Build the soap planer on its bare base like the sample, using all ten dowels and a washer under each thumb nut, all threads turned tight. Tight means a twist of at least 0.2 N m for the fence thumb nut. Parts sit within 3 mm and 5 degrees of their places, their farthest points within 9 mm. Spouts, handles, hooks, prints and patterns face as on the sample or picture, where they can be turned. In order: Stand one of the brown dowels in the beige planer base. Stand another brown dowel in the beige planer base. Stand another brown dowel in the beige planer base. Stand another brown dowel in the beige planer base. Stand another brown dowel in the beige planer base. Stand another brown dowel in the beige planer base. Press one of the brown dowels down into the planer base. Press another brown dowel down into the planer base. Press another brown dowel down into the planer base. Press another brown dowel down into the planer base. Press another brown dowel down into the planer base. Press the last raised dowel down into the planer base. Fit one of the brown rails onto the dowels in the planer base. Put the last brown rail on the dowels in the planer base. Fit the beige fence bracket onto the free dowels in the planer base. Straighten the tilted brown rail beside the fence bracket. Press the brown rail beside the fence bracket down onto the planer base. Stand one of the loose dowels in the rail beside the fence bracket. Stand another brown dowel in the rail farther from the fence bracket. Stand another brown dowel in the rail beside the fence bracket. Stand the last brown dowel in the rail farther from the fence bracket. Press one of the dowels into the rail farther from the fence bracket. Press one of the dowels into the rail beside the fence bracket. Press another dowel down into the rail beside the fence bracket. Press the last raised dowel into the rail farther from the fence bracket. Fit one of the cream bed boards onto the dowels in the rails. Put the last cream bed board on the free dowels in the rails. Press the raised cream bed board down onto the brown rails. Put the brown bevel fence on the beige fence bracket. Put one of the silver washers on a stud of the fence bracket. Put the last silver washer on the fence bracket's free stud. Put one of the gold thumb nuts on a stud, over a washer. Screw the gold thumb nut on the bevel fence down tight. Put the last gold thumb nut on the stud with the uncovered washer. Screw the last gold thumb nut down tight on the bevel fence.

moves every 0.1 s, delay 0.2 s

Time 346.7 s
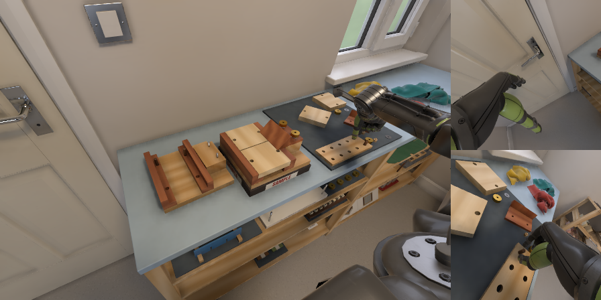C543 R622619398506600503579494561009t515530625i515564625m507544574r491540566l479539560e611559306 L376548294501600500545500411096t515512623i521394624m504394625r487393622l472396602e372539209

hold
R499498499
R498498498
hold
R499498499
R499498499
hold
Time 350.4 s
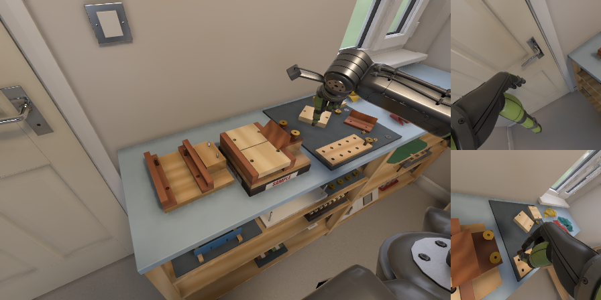C543 R563585377503600506533494594000t515536624i516557625m507544568r490541561l479540555e612555305 L376548294501600500545500411096t515512623i521394624m504394625r487393622l472396602e372539209

R448494481500485500500
R448498481500485500500
R448505481499485501500
R449509481499485501500
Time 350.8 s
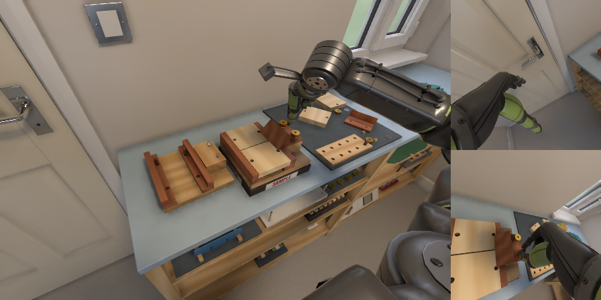C543 R541581369502600507511493599000t515536624i516557625m507544568r490541561l479540555e605557314 L376548294501600500546500411096t515512623i521394624m504394625r487393622l472396602e372539209

R450514481500485500500
R450516482500485500500
R450517482500486500500
R451517482500486500500e469510518
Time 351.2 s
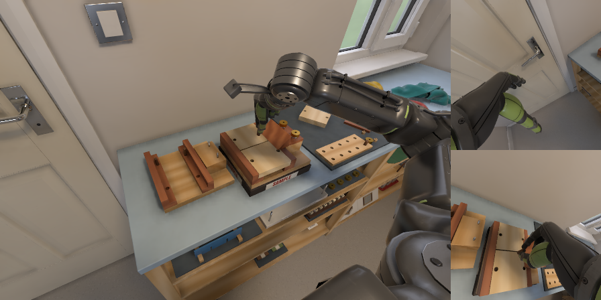C543 R516587360500600506485494599000t515536624i516557625m507544568r490541561l479540555e593562323 L376548294501600500545500411096t515512623i521394624m504394625r487393622l472396602e372539209

R451518481500485501500t501504499
R452517482500486501500
R456516483500487500500
R461515486500488500500
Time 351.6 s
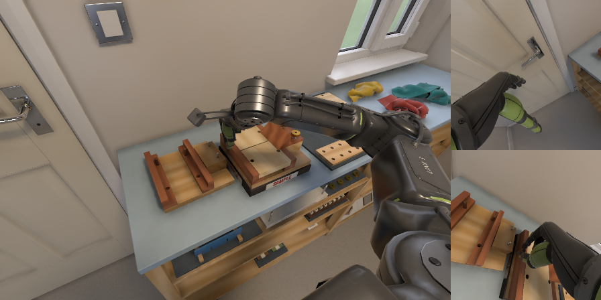C543 R497594353499600506467494594000t515536624i516557625m507544568r490541561l479540555e579567330 L376548294501600500545500411096t515512623i521394624m504394625r487393622l472396602e372539209

R471515489500491501500
R482514493500495501500
R492511496
R499508498
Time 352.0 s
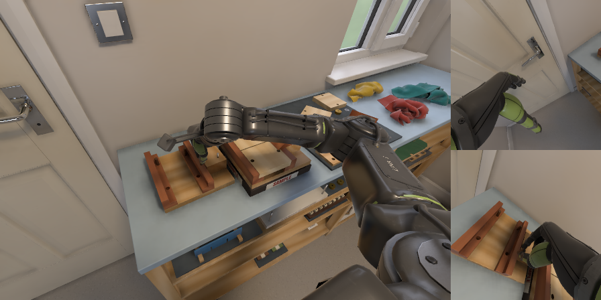C543 R481602348498600506452494588000t515536624i516557625m507544568r490541561l479540555e569572333 L376548294501600500545500411096t515512623i521394624m504394625r487393622l472396602e372539209

hold
hold
R501499500500499500500
hold
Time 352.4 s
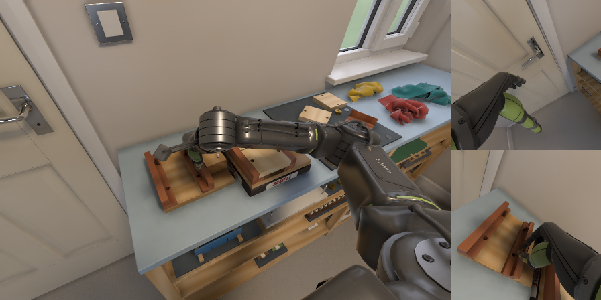C543 R480604347498600506452494588000t515536624i516557625m507544568r490541561l479540555e568573333 L376548294501600500545500411096t515512623i521394624m504394625r487393622l472396602e372539209

hold
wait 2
R502499500
R503500500
hold
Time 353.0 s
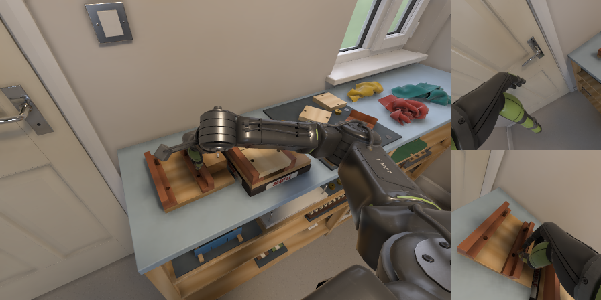C543 R480604347498600506451494587000t515536624i516557625m507544568r490541561l479540555e569573332 L376548294501600500546500411096t515512623i521394624m504394625r487393622l472396602e372539209

hold
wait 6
R500500499501500500500
R500502499
R500504499
